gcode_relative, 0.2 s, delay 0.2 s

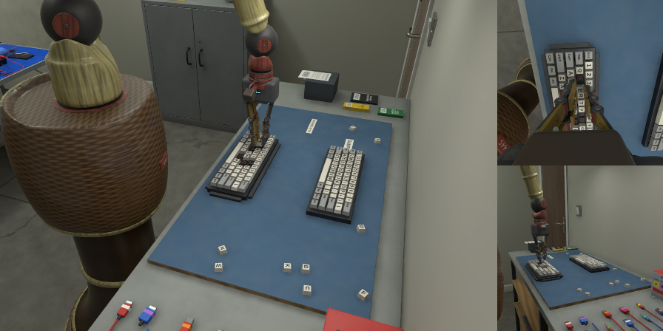R 458 110 72, 0 0 -100, 97 -23 0, 14. Base. Camera 532 -876 657, -9 82 -57, 99 11 0

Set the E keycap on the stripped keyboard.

G91 G1 X0.6 Y0.7 Z-3.2 A0.0 B0.0 C0.0 S9.3
